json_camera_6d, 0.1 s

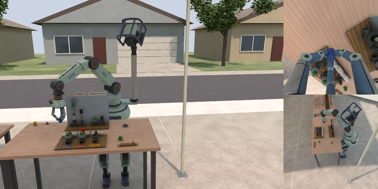R -611 180 1641, 0 97 24, 84 -13 53, 20, tips 0 -18 147, 16 9 146, -15 8 147. Base. Camera 685, -1 -97 -23
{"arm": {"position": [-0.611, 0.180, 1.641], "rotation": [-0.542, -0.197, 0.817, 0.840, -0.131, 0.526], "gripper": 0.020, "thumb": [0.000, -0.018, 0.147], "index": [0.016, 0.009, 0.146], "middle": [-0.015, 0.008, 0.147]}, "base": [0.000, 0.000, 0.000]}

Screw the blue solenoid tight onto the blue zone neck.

{"arm": {"position": [-0.569, 0.185, 1.603], "rotation": [-0.656, -0.173, 0.734, 0.754, -0.158, 0.637], "gripper": 0.004, "thumb": [0.000, -0.009, 0.143], "index": [0.008, 0.004, 0.142], "middle": [-0.005, 0.002, 0.142]}, "base": [0.000, 0.000, 0.000]}
